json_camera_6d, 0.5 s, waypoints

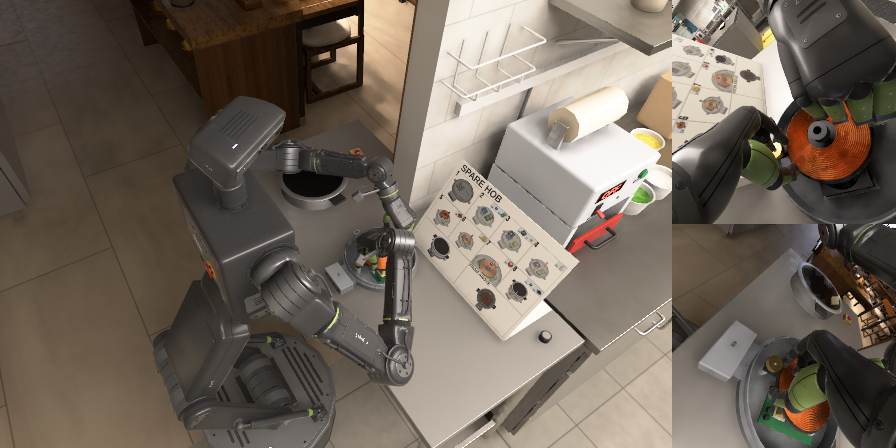R 87 108 1416, -2 64 77, -52 -66 54, 21, tips 15 21 124, 15 71 125, 6 43 74, -10 40 66, -22 39 60. L 176 42 1470, -2 65 76, -66 -58 48, 19, tips 15 -21 124, 16 -67 125, 7 -44 74, -10 -41 66, -21 -39 59. Base. Camera 1205, 2 -65 -76
{"right": {"position": [0.087, 0.108, 1.416], "rotation": [-0.855, 0.388, -0.344, -0.518, -0.661, 0.543], "gripper": 0.021, "thumb": [0.015, 0.021, 0.124], "index": [0.015, 0.071, 0.125], "middle": [0.006, 0.043, 0.074], "ring": [-0.010, 0.040, 0.066], "little": [-0.022, 0.039, 0.060]}, "left": {"position": [0.176, 0.042, 1.470], "rotation": [-0.755, 0.490, -0.436, -0.656, -0.582, 0.481], "gripper": 0.019, "thumb": [0.015, -0.021, 0.124], "index": [0.016, -0.067, 0.125], "middle": [0.007, -0.044, 0.074], "ring": [-0.010, -0.041, 0.066], "little": [-0.021, -0.039, 0.059]}, "base": [0.000, 0.000, 0.000]}

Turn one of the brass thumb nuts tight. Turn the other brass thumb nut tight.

{"right": {"position": [0.061, 0.126, 1.400], "rotation": [-0.858, 0.385, -0.339, -0.513, -0.664, 0.544], "gripper": 0.021, "thumb": [0.015, 0.021, 0.124], "index": [0.015, 0.072, 0.126], "middle": [0.006, 0.043, 0.073], "ring": [-0.010, 0.040, 0.065], "little": [-0.021, 0.039, 0.059]}, "left": {"position": [0.202, 0.019, 1.490], "rotation": [-0.756, 0.488, -0.437, -0.655, -0.586, 0.477], "gripper": 0.022, "thumb": [0.015, -0.021, 0.124], "index": [0.015, -0.071, 0.125], "middle": [0.007, -0.044, 0.074], "ring": [-0.010, -0.041, 0.066], "little": [-0.021, -0.039, 0.059]}, "base": [0.000, 0.000, 0.000]}
